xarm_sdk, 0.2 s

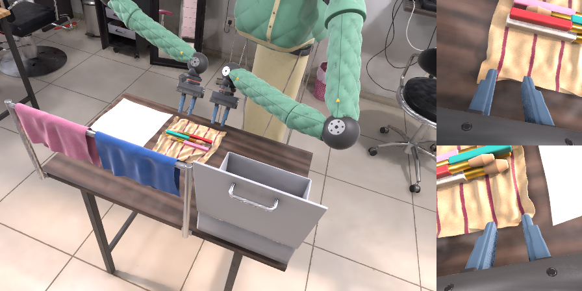R 503 -111 805, 54 17 -82, 28 -96 -1, 32. L 463 37 805, 55 16 -82, 28 -96 0, 32. Camera 1330 586 1653, -62 -38 -69, -60 80 10
right.set_servo_cartesian([503.1, -110.8, 804.6, -179.5, -34.7, 16.1])
right.set_gripper_position(247)
left.set_servo_cartesian([463.2, 36.8, 805.0, -179.9, -34.8, 16.5])
left.set_gripper_position(247)

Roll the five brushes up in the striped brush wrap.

right.set_servo_cartesian([513.7, -101.2, 796.3, -179.5, -34.7, 16.1])
left.set_servo_cartesian([473.3, 45.2, 796.9, -179.9, -34.8, 16.5])
